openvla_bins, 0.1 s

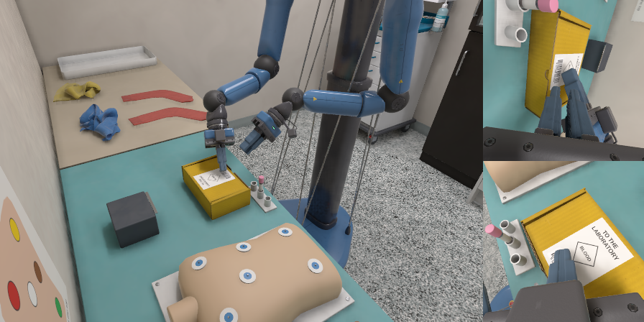R -59 21 1025, 14 98 -15, -98 11 -16, 0. L 14 -41 1037, -70 72 -1, -49 -49 -72, 12. Base. Camera 706, 0 -81 -58

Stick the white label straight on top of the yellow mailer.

129 131 131 128 128 128 1 128 128 128 128 128 128 33 128 128 128
